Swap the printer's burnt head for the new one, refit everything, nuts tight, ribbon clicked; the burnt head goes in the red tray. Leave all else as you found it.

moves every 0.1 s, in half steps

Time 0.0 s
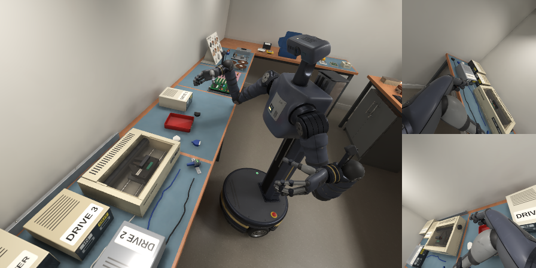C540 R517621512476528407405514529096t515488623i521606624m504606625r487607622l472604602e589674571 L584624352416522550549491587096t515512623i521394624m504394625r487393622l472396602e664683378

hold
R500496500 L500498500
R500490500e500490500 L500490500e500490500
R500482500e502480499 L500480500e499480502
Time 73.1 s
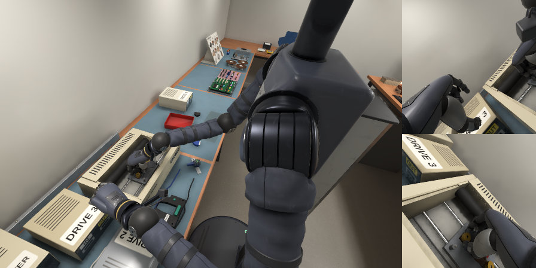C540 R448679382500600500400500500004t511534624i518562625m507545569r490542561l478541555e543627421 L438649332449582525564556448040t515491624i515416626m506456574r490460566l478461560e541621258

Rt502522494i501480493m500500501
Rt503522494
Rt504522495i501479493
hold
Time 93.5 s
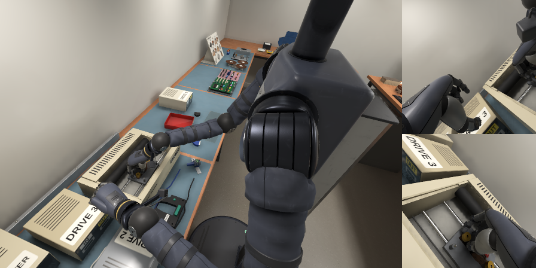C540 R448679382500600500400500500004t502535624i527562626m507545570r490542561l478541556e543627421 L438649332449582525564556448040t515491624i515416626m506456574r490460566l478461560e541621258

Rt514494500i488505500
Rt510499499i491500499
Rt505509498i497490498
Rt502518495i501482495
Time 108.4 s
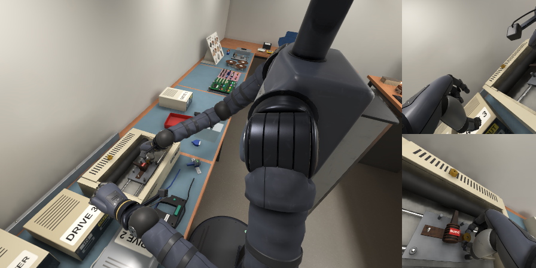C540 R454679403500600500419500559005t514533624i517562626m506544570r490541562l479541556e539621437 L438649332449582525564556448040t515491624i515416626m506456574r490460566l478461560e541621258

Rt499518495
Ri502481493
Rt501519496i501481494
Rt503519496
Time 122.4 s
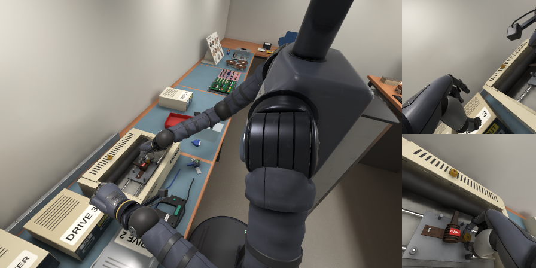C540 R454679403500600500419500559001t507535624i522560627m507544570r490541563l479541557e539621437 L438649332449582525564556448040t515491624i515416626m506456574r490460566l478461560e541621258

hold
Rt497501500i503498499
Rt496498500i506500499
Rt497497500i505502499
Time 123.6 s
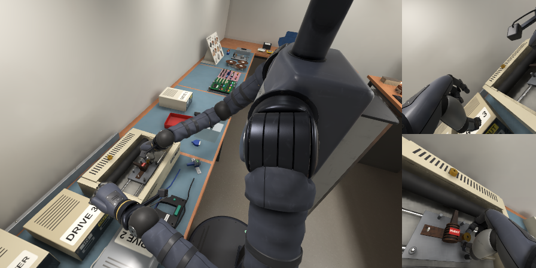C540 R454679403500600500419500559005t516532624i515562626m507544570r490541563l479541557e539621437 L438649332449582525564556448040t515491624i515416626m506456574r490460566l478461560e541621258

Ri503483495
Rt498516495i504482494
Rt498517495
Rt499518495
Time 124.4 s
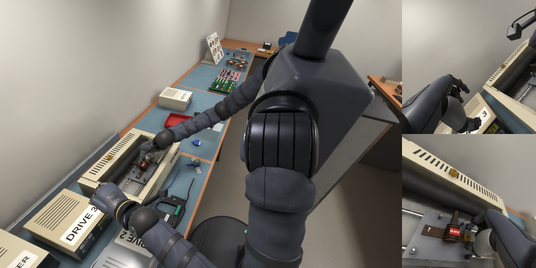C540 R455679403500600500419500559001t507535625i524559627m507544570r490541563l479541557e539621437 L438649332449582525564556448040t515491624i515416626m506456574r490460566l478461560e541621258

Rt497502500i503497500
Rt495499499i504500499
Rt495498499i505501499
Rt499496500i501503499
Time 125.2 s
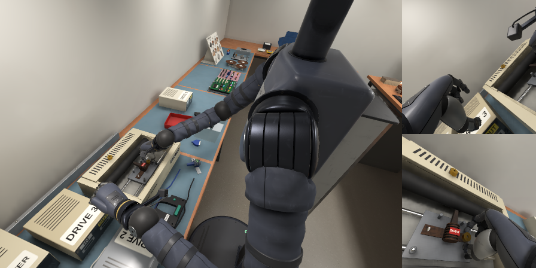C540 R455679403500600500419500559011t512529624i519565626m507544570r490541563l479541557e539621437 L438649332449582525564556448040t515491624i515416626m506456574r490460566l478461560e541621258

Rt505509498i497491498
Rt502516496i502483496
Rt501518495i503481495
Rt497515496
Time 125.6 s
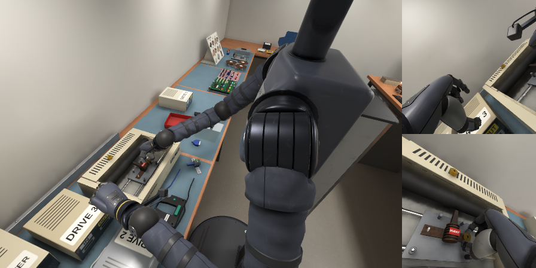C540 R455679403500600500419500559005t516533624i516562626m507544570r490541563l479541557e539621437 L438649332449582525564556448040t515491624i515416626m506456574r490460566l478461560e541621258

Rt497516496
Ri503482494
Rt499517495
Rt499518495i504481494
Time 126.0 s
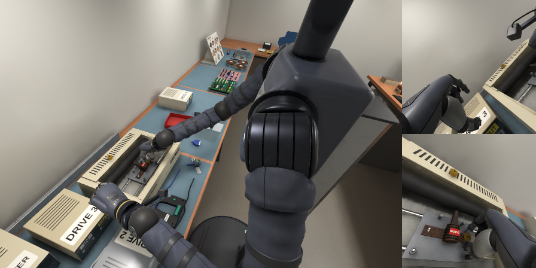C540 R454679403500600500419500559005t512533624i518562627m507544570r490541563l479541557e539621437 L438649332449582525564556448040t515491624i515416626m506456574r490460566l478461560e541621258

Rt500519495
hold
Rt503519496i499481494
hold
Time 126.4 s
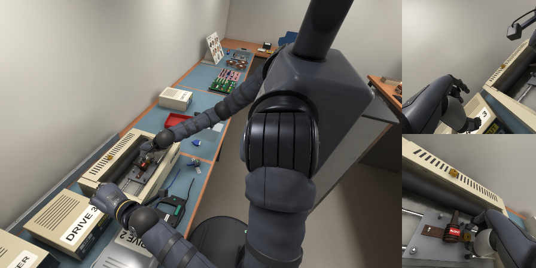C540 R455679403500600500419500559001t507535624i524559627m507544570r490541563l479541557e539621437 L438649332449582525564556448040t515491624i515416626m506456574r490460566l478461560e541621258

Rt496501500i504498499
Rt495498500i505501499
Rt497497500i503503499
Rt502494500i497505500
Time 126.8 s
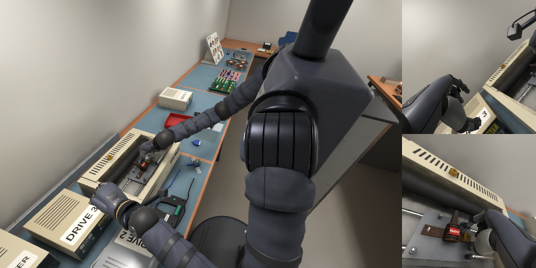C540 R455679403500600500419500559002t501535624i529559626m507544570r490541563l479541557e539621437 L438649332449582525564556448040t515491624i515416626m506456574r490460566l478461560e541621258

Rt510493500i491507500
Rt514494500i487506500
Rt512497500i490502500
Rt507505499i495494499
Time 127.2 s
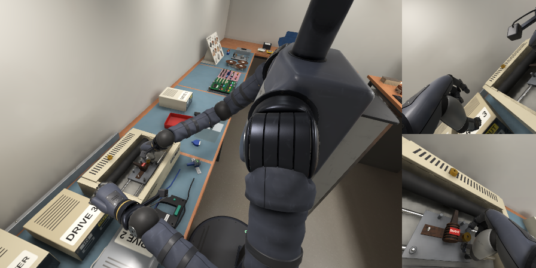C540 R455679403500600500419500559011t514528624i517566626m507544570r490541563l479541557e539621437 L438649332449582525564556448040t515491624i515416626m506456574r490460566l478461560e541621258

Rt503514497i500486497
Rt501518495i502481495
Rt497516495i502482495
Rt497516495i503482494
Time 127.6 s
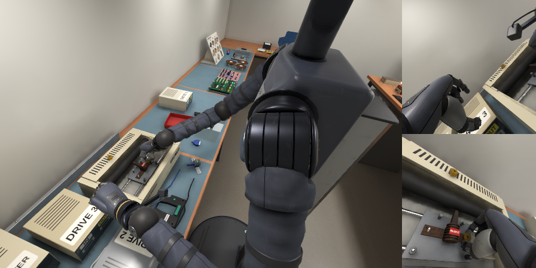C540 R454679403500600500419500559006t515532624i515562626m507544570r490541563l479541557e539621437 L438649332449582525564556448040t515491624i515416626m506456574r490460566l478461560e541621258

hold
Rt498517495i504482494
Rt498518495i504482494
Rt499519495
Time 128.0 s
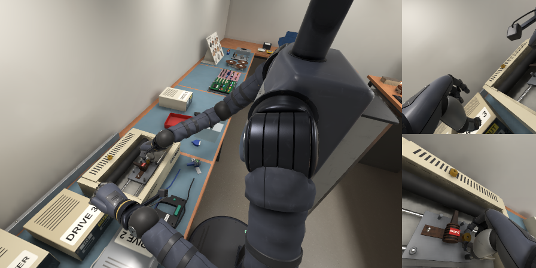C540 R454679403500600500419500559005t511533624i520561626m507544570r490541563l479541557e539621437 L438649332449582525564556448040t515491624i515416626m506456574r490460566l478461560e541621258

Rt500520496i502481494
Ri501481494
Rt503519496
Rt496503499i503497499
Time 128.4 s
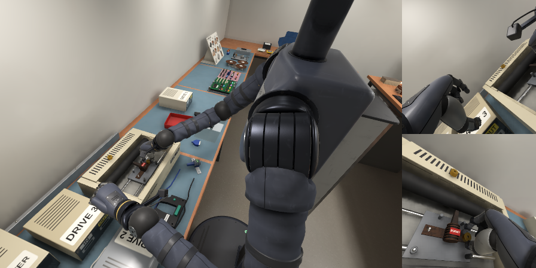C540 R455679402500600500419500559000t505537624i526557626m507544570r490541563l479541557e539621437 L438649332449582525564556448040t515491624i515416626m506456574r490460566l478461560e541621258

Rt495499500i504501500
Rt496497500i503502500
Rt500496500i500504500
Rt507493500i493506500
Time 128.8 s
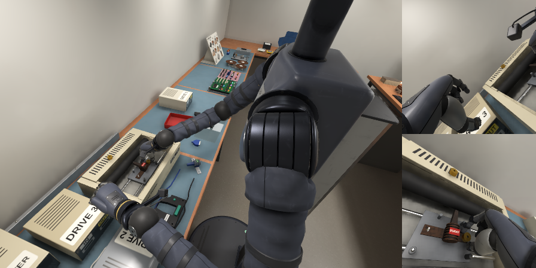C540 R455679403500600500420500559003t502534624i528560626m507544570r490541563l479541557e539621437 L438649332449582525564556448040t515491624i515416626m506456574r490460566l478461560e541621258

Rt513493500i488507500
Rt514495500i488504500
Rt509502499i493498499
Rt504511498i498489498
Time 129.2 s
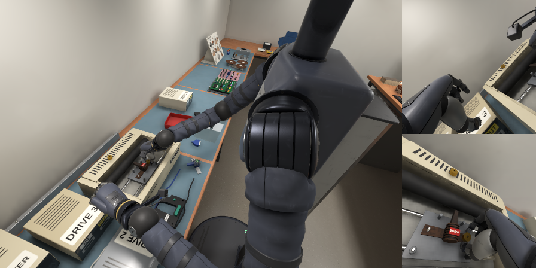C540 R455679403500600500419500559009t516530624i516565626m507544570r490541563l479541557e539621437 L438649332449582525564556448040t515491624i515416626m506456574r490460566l478461560e541621258

Rt501517496i502482496
Rt497516496i503481495
Rt497516495
Rt497516495i503482494
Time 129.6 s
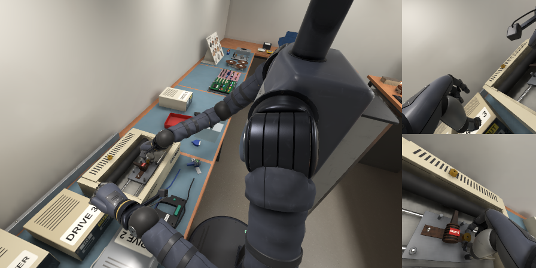C540 R454679403500600500419500559005t513533624i517562626m507544570r490541563l479541557e539621437 L438649332449582525564556448040t515491624i515416626m506456574r490460566l478461560e541621258

Rt499517495
Rt500518495i502482493
Rt501518495i502482493
Rt502519496i502481494
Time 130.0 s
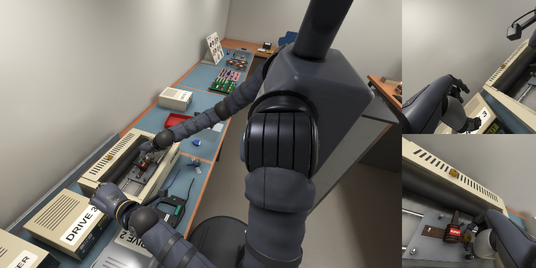C540 R454679403500600500419500559004t509534624i519561626m507544570r490541563l479541557e539621437 L438649332449582525564556448040t515491624i515416626m506456574r490460566l478461560e541621258

hold
Rt505519496i500482494
Rt508514497i499486495
Rt504508499i500491497
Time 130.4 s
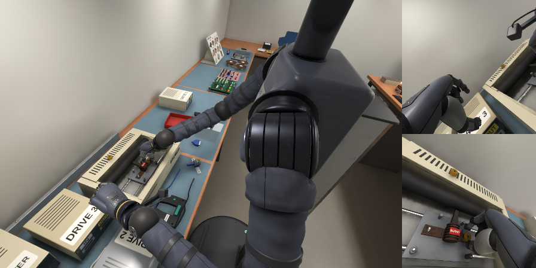C540 R455679403500600500420500559000t505537624i526557626m507544570r490541563l479541557e539621437 L438649332449582525564556448040t515491624i515416626m506456574r490460566l478461560e541621258

Rt498500500i502499499
Rt495497500i504502500
Rt497496500i501504500
Rt503493500i495506500
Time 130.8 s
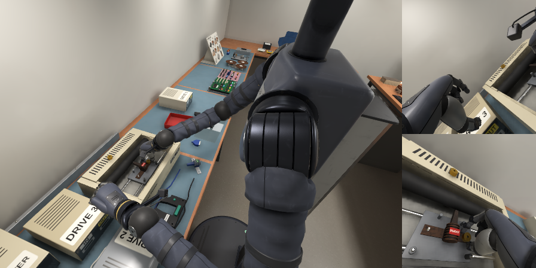C540 R455679403500600500420500559001t502535624i529559626m507544570r490541563l479541557e539621437 L438649332449582525564556448040t515491624i515416626m506456574r490460566l478461560e541621258

Rt510493500i490507500
Rt512494500i488505500
Rt499501500i501499500
Rt502499500i497500499m500500503r500500502l500499501
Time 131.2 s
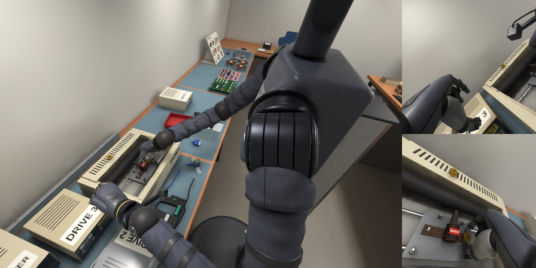C540 R455679403500600500419500559010t510529625i521565626m507544570r490541563l479541557e539621437 L438649332449582525564556448040t515491624i515416626m506456574r490460566l478461560e541621258

Rt503499500i497501499m500500504l500500502
Rr500500502l500500502
Rt504507500i497497500r500500502l500499502
Rt502506500
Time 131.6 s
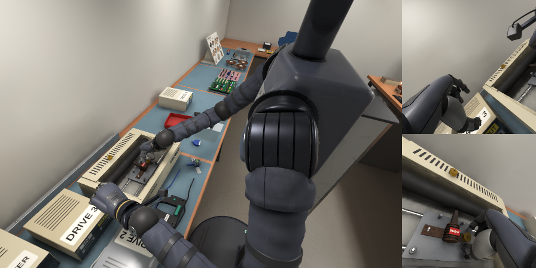C540 R455679403500600500419500559008t515531625i516565625m507544574r490540566l478540559e539621437 L438649332449582525564556448040t515491624i515416626m506456574r490460566l478461560e541621258

Rt501506500
Rt500503499
Rt501508498i501493498m500500499r500500499l501500499
Rt501513496i502488496m500500497r500500497l501500497
Rt501515495i502485495
Rm500500497r500500497
Rt501515495m500500497r500500497l501500498
Rm500500497l501501498
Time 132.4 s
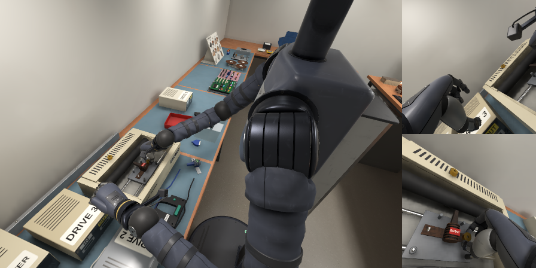C540 R455679403500600500419500559005t515533624i515562625m507544570r490540562l479539556e539621437 L438649332449582525564556448040t515491624i515416626m506456574r490460566l478461560e541621258

Rm500500497r500500497l501500498
Rm500500497r500500497l500500498
hold
Rm500500497r500501497l500500498
hold
Rm500500497l500501498
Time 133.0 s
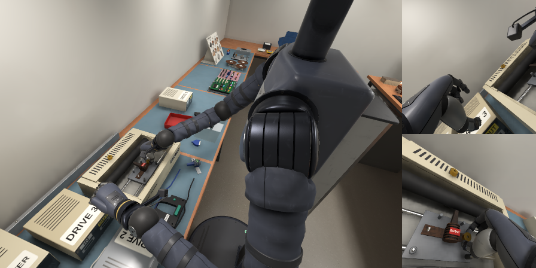C540 R455679403500600500419500559005t515533624i515562625m507544565r490541558l479540553e539621437 L438649332449582525564556448040t515491624i515416626m506456574r490460566l478461560e541621258

hold
Rm500501498r499501499
hold
Rr500501499l500501499
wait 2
Rt501510497i502490497m500500501r500500501l500499501
Rt500497500i500503500m500500502r500499502l500499502
Rt500495500i500505500m500500503r500499503
Rr500499503l501500502
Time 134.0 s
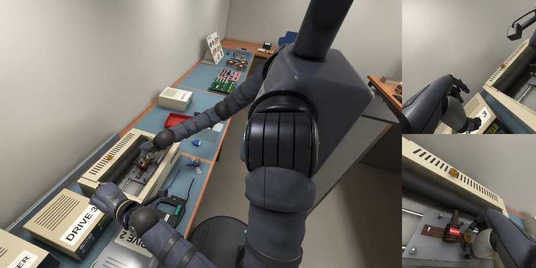C540 R455679403500600500419500559009t515531624i515565625m507545564r490541558l478541552e539621437 L438649332449582525564556448040t515491624i515416626m506456574r490460566l478461560e541621258

Rt501498500m500500502l501500502
Ri499501500m500499502r500500502
Rt501501500i499499500l500500502
Rt501505499i500494499m500500502
Rt501513497i502487497r500500501
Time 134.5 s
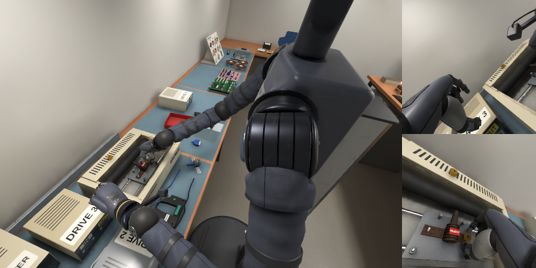C540 R455679403500600500419500559011t516529624i515567625m507544567r490541561l478540555e539621437 L438649332449582525564556448040t515491624i515416626m506456574r490460566l478461560e541621258

Rt501518496i503482496
Rt497517496i503483496
Ri503484495m500500501r500500501l501499501
Rt497517495i503483494
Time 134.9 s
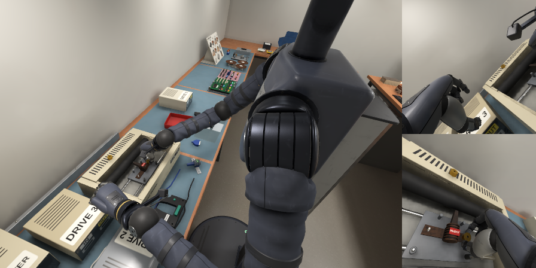C540 R455679403500600500419500559005t514533625i516562626m507545568r490541562l478540556e539621437 L438649332449582525564556448040t515491624i515416626m506456574r490460566l478461560e541621258

Ri503483494
Rt499519495i503483494
Ri503483494
Rt501520495
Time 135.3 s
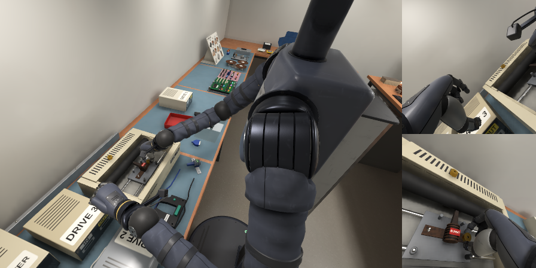C540 R454679403500600500419500559003t509535625i520561625m507545569r491541562l479540556e539621437 L438649332449582525564556448040t515491624i515416626m506456574r490460566l478461560e541621258

Ri501482494
Rt504519496
Rt497503500i504497500
Rt496500500i505500500
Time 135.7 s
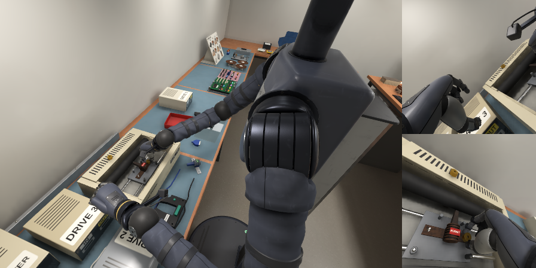C540 R455679403500600500419500559000t504537625i525559626m507545569r491541562l479540556e539621437 L438649332449582525564556448040t515491624i515416626m506456574r490460566l478461560e541621258

Rt495499500i505501500
Rt499497500i501503500
Rt505494500i494506500
Rt512493500i489507500
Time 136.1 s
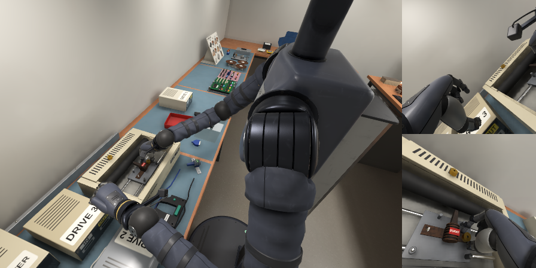C540 R455679403500600500420500559004t502535625i527562626m507545569r491541562l479540556e539621437 L438649332449582525564556448040t515491624i515416626m506456574r490460566l478461560e541621258

Rt514494500i488505500
Rt510499499i492500499
Rt505509498i497491498m500500501
Rt502516496i501484496
